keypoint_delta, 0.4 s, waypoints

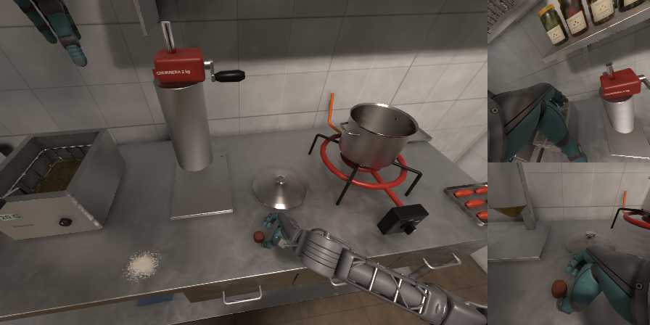R 70 613 307, -54 84 9, 19 1 98, 54, tips 15 13 124, 23 81 125, 6 81 125, -10 40 66. L -249 89 339, 6 99 10, 56 5 -83, 96, tips 15 12 123, 21 -106 124, 4 -106 125, -13 -107 122. Base. Camera 657, 0 70 71, 100 0 0

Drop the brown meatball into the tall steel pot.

R485523501501500507502500498t500500500i500499500m500499500r500500499 L500500500 B500500500
